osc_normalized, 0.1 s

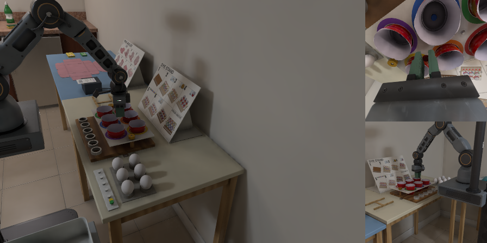R 507 11 128, 0 0 -100, 26 97 0, 13. Base. Camera 220 -1050 705, 44 75 -49, 88 -48 6

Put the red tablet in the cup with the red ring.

[0.055, 0.135, -0.002, 0.000, 0.000, 0.000, 0.78, 0.000, 0.000, 0.000]
